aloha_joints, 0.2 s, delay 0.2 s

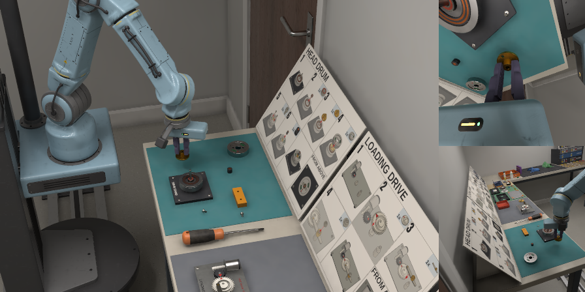R joints 37 16 -9 122 -8 49 -127, 343 -276 865, 1 0 -100, -91 42 -1, 14. Torso joints 382. Base. Camera 118 -1781 2006, 17 78 -60, 97 -23 -2
[0.644, 0.284, -0.158, 2.127, -0.148, 0.851, -2.210, 0.19, 0.382, 0.000, 0.000, 0.000]

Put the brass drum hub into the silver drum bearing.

[0.567, 0.307, -0.290, 2.058, -0.115, 0.923, -1.705, 0.00, 0.381, 0.000, 0.000, 0.000]
